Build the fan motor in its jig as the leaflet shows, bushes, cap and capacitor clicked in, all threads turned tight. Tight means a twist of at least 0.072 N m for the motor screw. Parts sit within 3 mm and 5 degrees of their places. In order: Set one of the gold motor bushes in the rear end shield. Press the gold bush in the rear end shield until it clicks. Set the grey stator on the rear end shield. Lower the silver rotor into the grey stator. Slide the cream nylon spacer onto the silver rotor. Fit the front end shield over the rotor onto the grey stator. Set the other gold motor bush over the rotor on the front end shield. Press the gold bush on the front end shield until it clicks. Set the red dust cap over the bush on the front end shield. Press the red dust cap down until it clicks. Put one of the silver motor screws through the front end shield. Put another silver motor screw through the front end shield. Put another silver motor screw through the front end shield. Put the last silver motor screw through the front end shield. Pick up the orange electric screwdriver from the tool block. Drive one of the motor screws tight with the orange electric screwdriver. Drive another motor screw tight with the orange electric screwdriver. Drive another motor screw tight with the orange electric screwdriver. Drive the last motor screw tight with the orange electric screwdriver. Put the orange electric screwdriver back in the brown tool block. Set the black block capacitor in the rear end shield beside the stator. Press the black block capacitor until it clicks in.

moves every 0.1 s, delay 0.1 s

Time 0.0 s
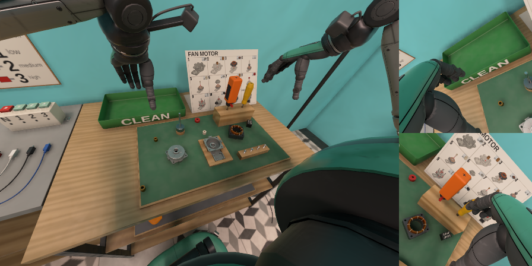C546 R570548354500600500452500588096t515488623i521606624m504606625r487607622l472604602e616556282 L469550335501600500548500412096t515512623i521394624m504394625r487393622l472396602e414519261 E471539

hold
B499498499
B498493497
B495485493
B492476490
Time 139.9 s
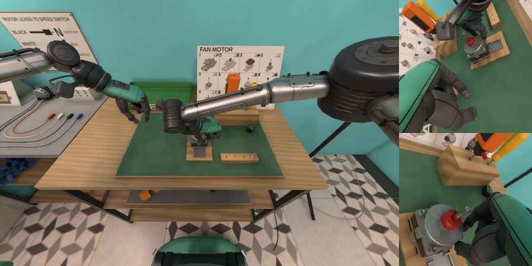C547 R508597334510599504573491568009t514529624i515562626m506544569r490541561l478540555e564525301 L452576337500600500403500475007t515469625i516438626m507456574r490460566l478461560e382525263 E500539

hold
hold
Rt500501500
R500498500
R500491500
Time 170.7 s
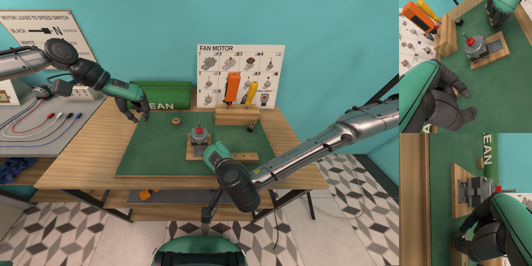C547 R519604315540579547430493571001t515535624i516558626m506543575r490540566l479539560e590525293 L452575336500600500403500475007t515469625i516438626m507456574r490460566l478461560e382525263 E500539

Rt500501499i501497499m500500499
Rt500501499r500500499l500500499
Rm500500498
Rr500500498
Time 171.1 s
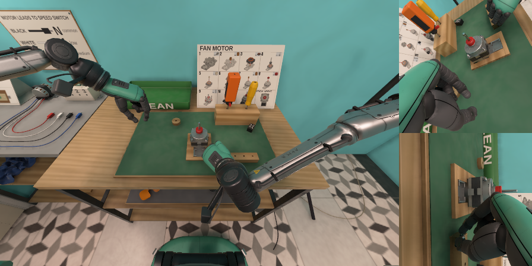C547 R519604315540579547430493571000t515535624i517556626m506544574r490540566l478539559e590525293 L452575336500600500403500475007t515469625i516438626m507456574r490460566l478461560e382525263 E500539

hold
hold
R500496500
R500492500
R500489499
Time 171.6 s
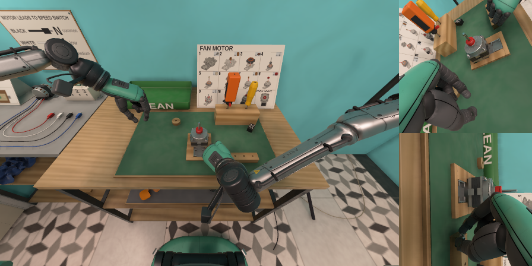C547 R519603315540579547430494571000t515535624i517556626m506544573r490540564l478539559e590524293 L452575336500600500403500475007t515469625i516438626m507456574r490460566l478461560e382525263 E500539

R500490499
R500490500
R500490500500501500500
R500489500
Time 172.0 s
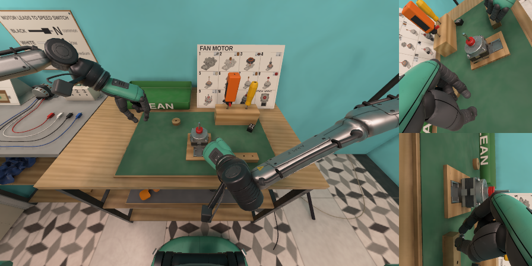C547 R519599315540579547430493571000t515535624i517556626m506544573r490540564l478539559e591522292 L452575336500600500403500475007t515469625i516438626m507456574r490460566l478461560e382525263 E500539

R500490500
R501490500
R500491500e502491498
R500494500
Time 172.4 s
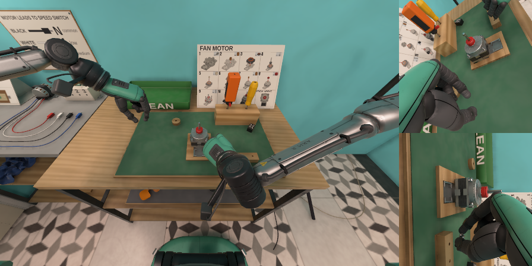C547 R519595315540579547431493572000t515535624i517556626m506544573r490540564l478539559e593520291 L452575336500600500403500475007t515469625i516438626m507456574r490460566l478461560e382525263 E500539

hold
hold
hold
R502498501495499506500
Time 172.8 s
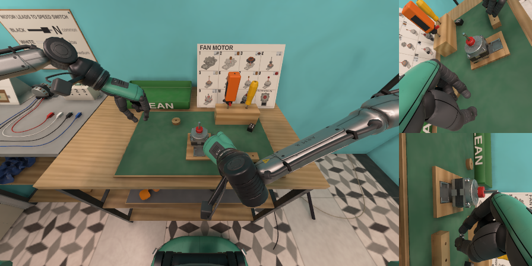C548 R519593315541579547431493572000t515535624i517556626m506544573r490540564l478539559e593518290 L452575336500600500403500475007t515469625i516438626m507456574r490460566l478461560e382525263 E500539

R504498503490499512500
R506497504487500515500
R506498504486500515500
R505498504486500516500
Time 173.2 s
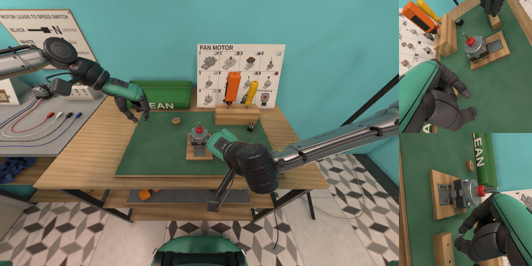C548 R520593315530588538431493572000t515535624i517556626m506544573r490540564l478539559e602519283 L452575336500600500403500475007t515469625i516438626m507456574r490460566l478461560e382525263 E500539

R505498505486499516500e528502471
R506498505486499515500e524501473
R506498504486500515500
R506500504486500515500
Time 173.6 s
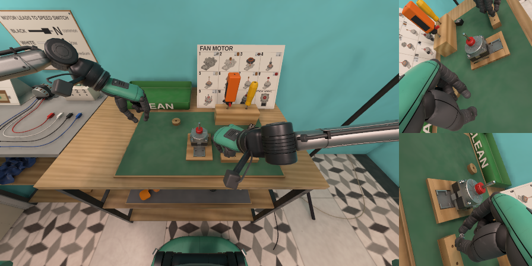C547 R522593317510598520432492573000t515535624i517556626m506544573r490540564l478539559e614521272 L452575336500600500403500475007t515469625i516438626m507456574r490460566l478461560e382525263 E500539

R506499505487500515500
R506499505487499515500
R505499504486500516500
R505500505486500516500e509512488
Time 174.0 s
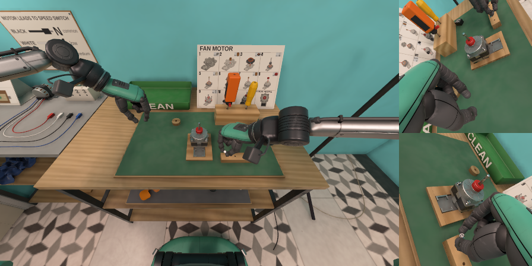C547 R523594318489599501433492574000t515535624i517556626m506544573r490540564l478539559e619523265 L452576336500600500403500475007t515469625i516438626m507456574r490460566l478461560e382525263 E500539

R506501505486500515500
R506501505486499515500
R505500504486499515500
R505500504486500515500
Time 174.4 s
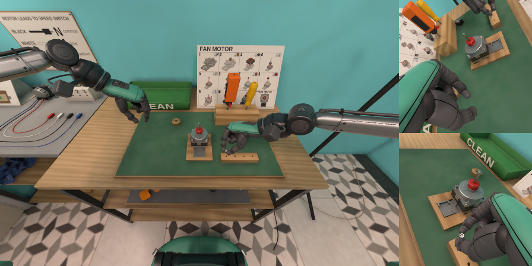C547 R525594319471594484435492575000t515535624i517556626m506544573r490540564l478539559e622528261 L452576336500600500403500475007t515469625i516438626m507456574r490460566l478461560e382525263 E500539

R505501504487500515500
R505501504487499516500
R505501503487499515500
R503500502491500510500
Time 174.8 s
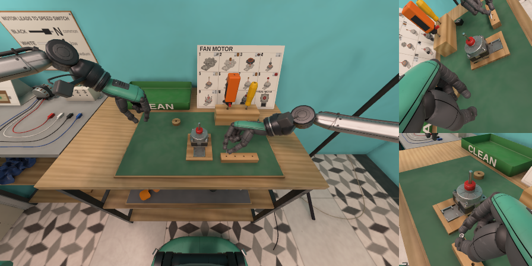C547 R526594320450579465436493576000t515535624i517556626m506544573r490540564l478539559e622535261 L452576336500600500403500475007t515469625i516438626m507456574r490460566l478461560e382525263 E500539

hold
hold
hold
hold
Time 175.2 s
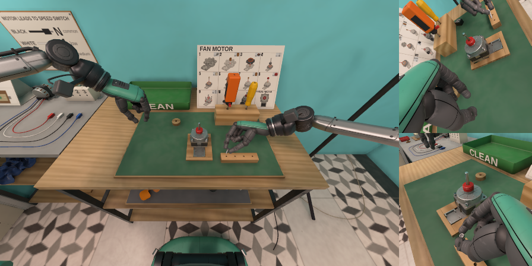C547 R527593321443572459436493577000t515535624i517556626m506544573r490540564l478539559e622537261 L452576336500600500403500475007t515469625i516438626m507456574r490460566l478461560e382525263 E500539

R500503500497500499500
R500505501494500498500
R500507501492500497500
R501506501493500497500
R501504500495500498500
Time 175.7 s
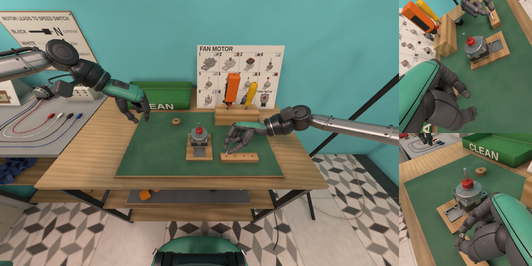C547 R527595321445570455436500577000t515535624i517556626m506544573r490540564l478539559e621537263 L452576336500600500403500475007t515469625i516438626m507456574r490460566l478461560e382525263 E500539

hold
hold
hold
R499500499
R499501499500500501500
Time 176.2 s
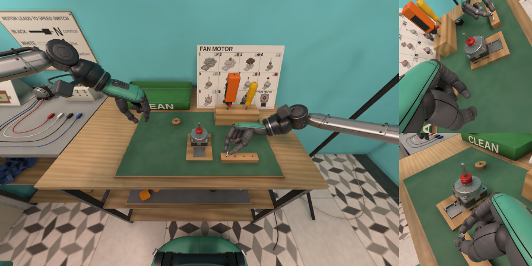C547 R527596321446569452436504577000t515535624i517556626m506544573r490540564l478539559e620537265 L452576336500600500403500475007t515469625i516438626m507456574r490460566l478461560e382525263 E500539

R500502500
R501503500
R500503500
R500503500
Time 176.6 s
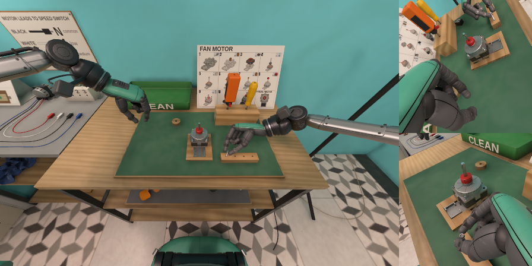C547 R527597321445568451436504577000t515535624i517556626m506544573r490540564l478539559e620538265 L452576336500600500403500475007t515469625i516438626m507456574r490460566l478461560e382525263 E500539

hold
hold
hold
R500502499
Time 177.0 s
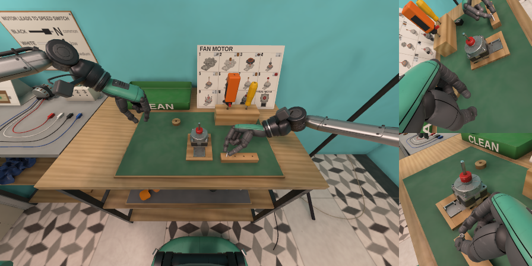C547 R527598321445568452436504577000t515535624i517556626m506544573r490540564l478539559e620538265 L452576336500600500403500475007t515469625i516438626m507456574r490460566l478461560e382525263 E500539

R500504499
R500506500
R500506500
R500505500
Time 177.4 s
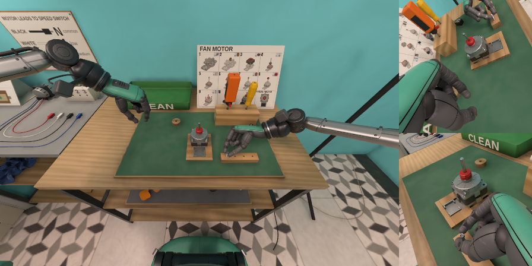C547 R527599320445568452436504577000t515535624i517556626m506544573r490540564l478539559e620538265 L452576336500600500403500475007t515469625i516438626m507456574r490460566l478461560e382525263 E500539

R500504500
R500503500
Ri500499500
Rt500501500
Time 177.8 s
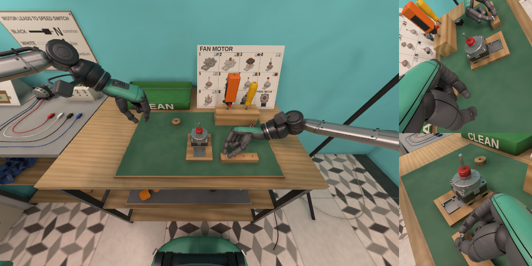C547 R527601321445568451436504577000t515535624i517556626m506544573r490540564l478539559e620539265 L452576336500600500403500475007t515469625i516438626m507456574r490460566l478461560e382525263 E500539

Rt500499500i500501500
Rt500498500
Rt500498500i500502500
Rt500497500i500503500
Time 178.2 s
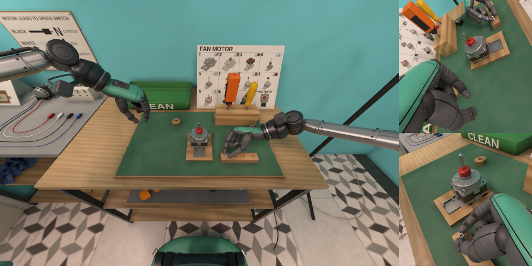C547 R527601321445568452436504577002t515534624i517557626m506543573r490540564l478539559e620539265 L452576336500600500403500475007t515469625i516438626m507456574r490460566l478461560e382525263 E500539

Rt500496500i499506500m500500501r500500501
Rt500498500l500500501
R500500500499500501500m500500501r500500501
Rm500500501r500500501
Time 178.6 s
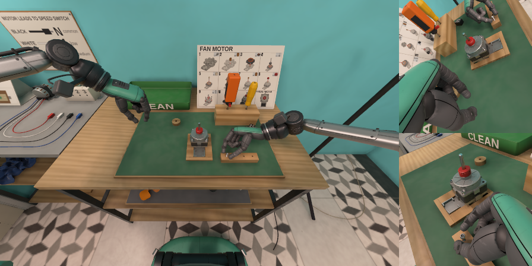C547 R527601321445568451436504577008t515530624i516563626m506544573r490540565l478539559e620539265 L452576336500600500403500475007t515469625i516438626m507456574r490460566l478461560e382525263 E500539

hold
hold
hold
hold
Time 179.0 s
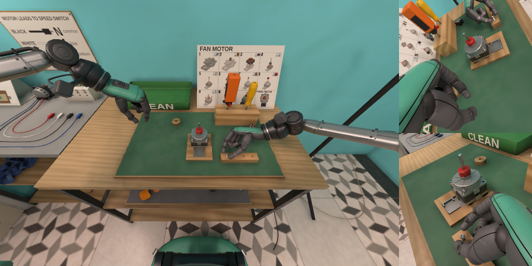C547 R527601321445567451436504577008t515530624i516563626m506544574r490540566l478539560e619540265 L452576336500600500403500475007t515469625i516438626m507456574r490460566l478461560e382525263 E500539

hold
hold
hold
Rl501500500
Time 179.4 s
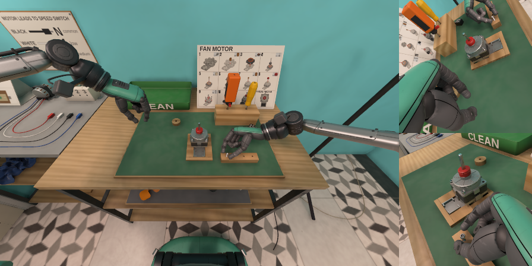C547 R527601321445567451436504577008t515530624i516563626m506544574r490540566l478539560e619540265 L452576336500600500403500475007t515469625i516438626m507456574r490460566l478461560e382525263 E500539

hold
hold
hold
hold
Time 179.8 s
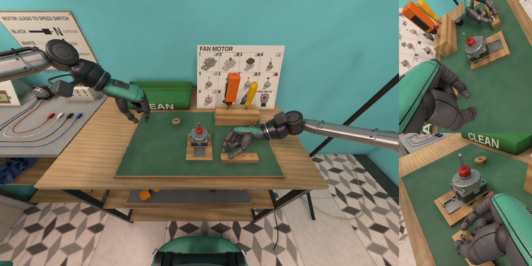C547 R527601321445567451436504577008t515530624i516563626m506544574r490540566l479539560e619540265 L452576336500600500403500475007t515469625i516438626m507456574r490460566l478461560e382525263 E500539

R500491499e501493499
R500483499502499499500
R499484499507497496500
R499493499512494493500
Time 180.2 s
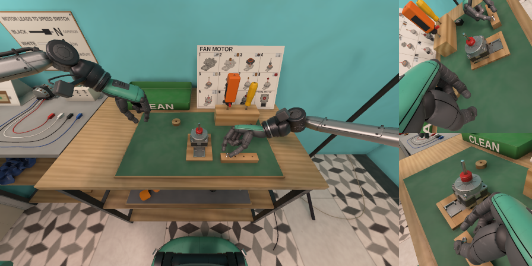C547 R527598321446569452436503576008t515530624i516563626m506544574r490540566l479539560e620538265 L452576337500600500403500475007t515469625i516438626m507456574r490460566l478461560e382525263 E500539

R498497498514493491500
R499498498515493491500
R498498498515493491500
R498498498515492491500
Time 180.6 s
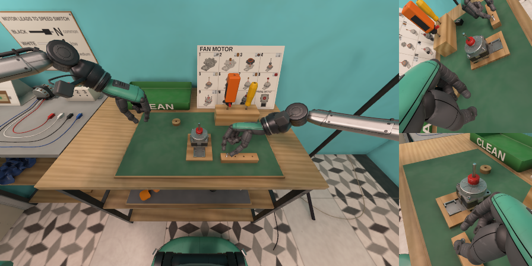C547 R527597320459583462429497570008t515530624i516563626m506544574r490540566l479539560e620535264 L452576337500600500403500475007t515469625i516438626m507456574r490460566l478461560e382525263 E500539

R498498497515492491500
R499499497515493491500e500490499
R499499497515493491500
R498498497515493491500
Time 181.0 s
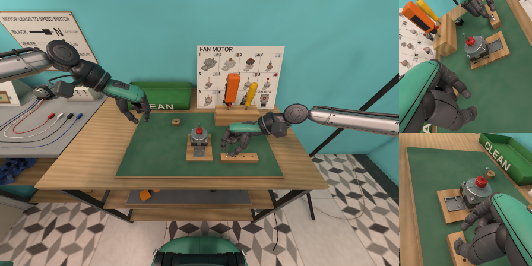C547 R527597320472593475422493562008t515530624i516563626m506544574r490540566l479539560e620532264 L452576337500600500403500475007t515469625i516438626m507456574r490460566l478461560e382525263 E500539

R498499497515493491500
R498500497515493491500
R499501497514493492500
R499503497511494493500
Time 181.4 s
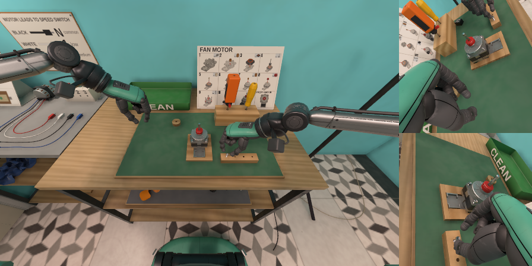C547 R527597320488599496414491551008t515530624i516563626m506544574r490540566l479539560e620529264 L452576337500600500403500475007t515469625i516438626m507456574r490460566l478461560e382525263 E500539

R499502499507497496500
hold
hold
hold
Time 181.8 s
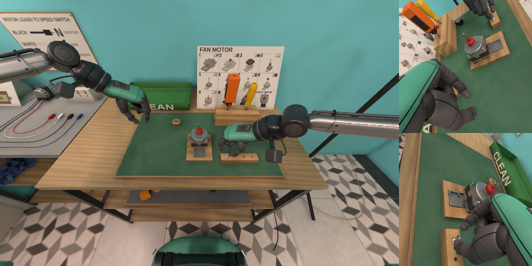C547 R527598320492600504412491547008t515530624i516563626m506544574r490540566l479539560e620528264 L452576337500600500403500475007t515469625i516438626m507456574r490460566l478461560e382525263 E500539

R501507501500499500500e498499503
R501512501
R501511501
hold
hold
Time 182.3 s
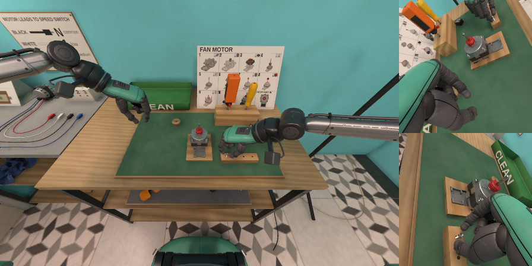C547 R527601320492600504412491546008t515530624i516563626m506544574r490540566l479539560e620528265 L452576337500600500403500475007t515469625i516438626m507456574r490460566l478461560e382525263 E500539

hold
R499499499
Rt500503500i500496500
R499499500t500505500i500494500
R499499500t500505500i500494500
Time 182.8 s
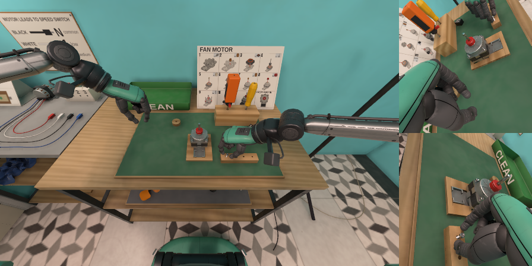C547 R527601320492600504412491546008t515531624i516563626m506544574r490540566l479539560e620528265 L452576337500600500403500475007t515469625i516438626m507456574r490460566l478461560e382525263 E500539

Rt500505500i501493500
Rt500504500i501493500
Rt500501500i500496499
Rt500502499i500497498m500500499r500500499l500500499
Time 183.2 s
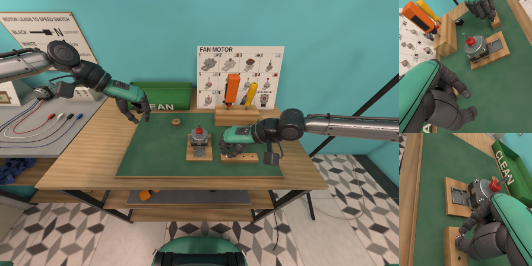C547 R527601320492600504412491546000t515536625i516556627m506544574r490540566l479539560e620528265 L452576337500600500403500475007t515469625i516438626m507456574r490460566l478461560e382525263 E500539

Ri500499499m500500498r500500498
Rt501503499i500500499l500501498
Ri500500499m500500498
hold
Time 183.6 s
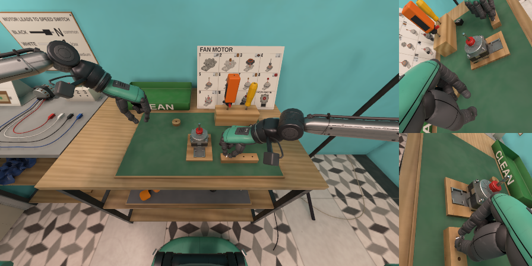C547 R527601320492600504412491546000t515534625i516553626m506544573r490540564l479539558e620528265 L452576337500600500403500475007t515469625i516438626m507456574r490460566l478461560e382525263 E500539

hold
Rt500502499
Rt499500500m500500501
Rt500499500i500501500
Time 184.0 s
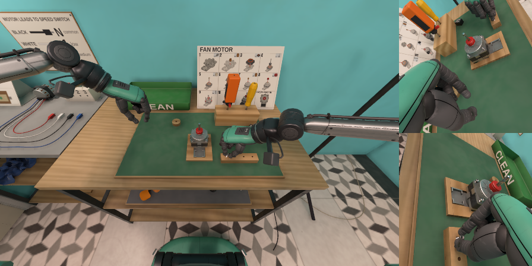C547 R527601320492600504412491546000t515533625i516553626m506544571r490540564l479540557e620528265 L452576337500600500403500475007t515469625i516438626m507456574r490460566l478461560e382525263 E500539

Rt500498500i499502501
Rt500498500i499504501
Rt500497500i499504500
Rt501495500i499510499r500500501l500500501
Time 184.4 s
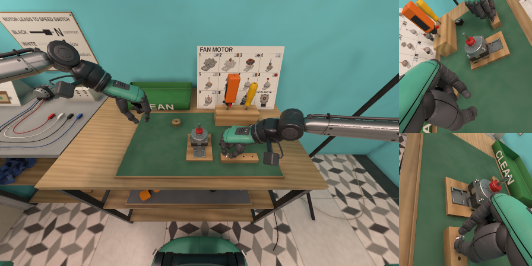C547 R527601320492600504412491546003t515531625i516555627m506544572r490540564l479540557e620528265 L452576337500600500403500475007t515469625i516438626m507456574r490460566l478461560e382525263 E500539

Rt500498500i499508499m500500501
Rt500501499i499505499m500500502r500500502
Ri500501500l500499501
Rt500502500
hold
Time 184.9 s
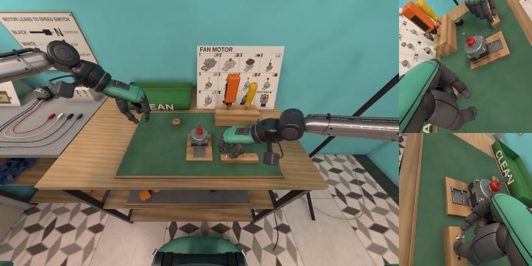C547 R527601320492600504412491546008t515530624i515563626m506544574r490540566l478539559e620528265 L452576337500600500403500475007t515469625i516438626m507456574r490460566l478461560e382525263 E500539

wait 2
R501500500
R502500501
R502500501499501500500
hold
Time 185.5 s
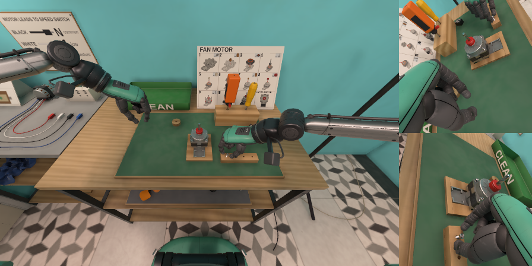C547 R527601320492600504412491546008t515530625i515563626m506544574r490540566l478539559e620528265 L452576337500600500403500475007t515469625i516438626m507456574r490460566l478461560e382525263 E500539

R500500500500500500500
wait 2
Rt500504500i500496500
Rt500506500i500494500
Rt500506500i501494500
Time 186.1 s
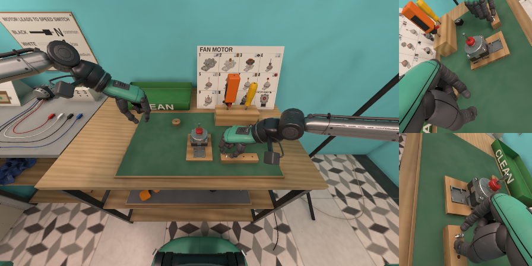C547 R527601320492600504412492547005t515532625i515561626m506544574r490540566l478539559e620529265 L452576337500600500403500475007t515469625i516438626m507456574r490460566l478461560e382525263 E500539

Rt500506500i501494500
Rt500506500i501494500
Rt500503499i500496499m500500499r500500499
Ri500497498m500500498l501500499
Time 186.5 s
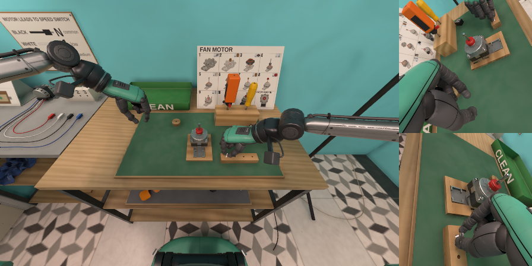C547 R527601320492600504412491547000t515537626i516557627m506544574r490540566l478539559e620529265 L452576337500600500403500475007t515469625i516438626m507456574r490460566l478461560e382525263 E500539

Rt501502498i501497498r500501498
Ri500499498m500500498l500501499
hold
hold
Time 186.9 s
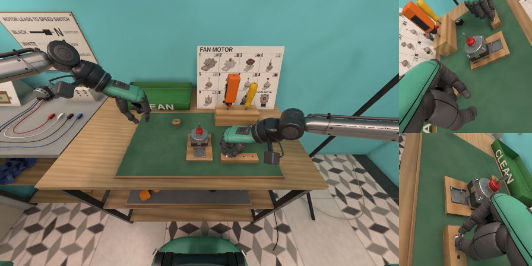C547 R527601320492600504412492547000t515535625i516556626m506544572r490541564l479539558e620528265 L452576337500600500403500475007t515469625i516438626m507456574r490460566l478461560e382525263 E500539

hold
R500494499
R500489499
R500485500
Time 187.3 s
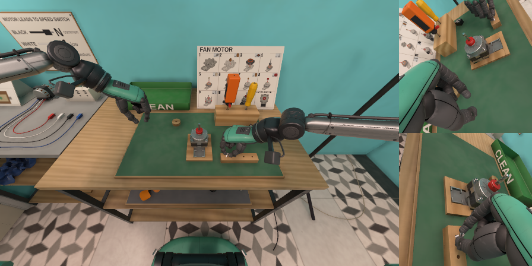C547 R527600320492600504412492547000t515536624i516557625m506544571r490541564l478540558e620528265 L452576337500600500403500475007t515469625i516438626m507456574r490460566l478461560e382525263 E500539

R499485501
R498485503500501500500
R496484506500503500500
R490482515500507500500r500500499l501500499
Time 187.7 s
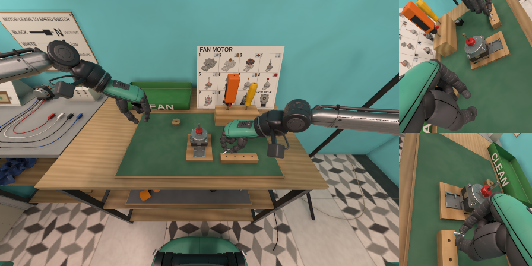C547 R527594321492600504412491547000t515536624i516557625m506544571r490541564l478540558e620527264 L452576337500600500403500475007t515469625i516438626m507456574r490460566l478461560e382525263 E500539

R483481526500510500500e484484522
R476482536500513500500e475482531
R472483542500515500500e469483534
R471487543500515500500e466485535
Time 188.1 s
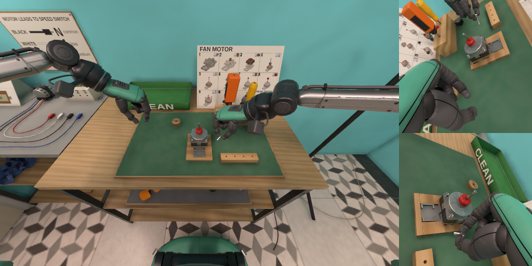C547 R519587332493600505420492560000t515536624i516557625m506544571r490541563l479540557e614521272 L452576337500600500403500475007t515469625i516438626m507456574r490460566l478461560e382525263 E500539

R474491540501514500500
R482501528501510500500
R490508516501506500500
R496509506
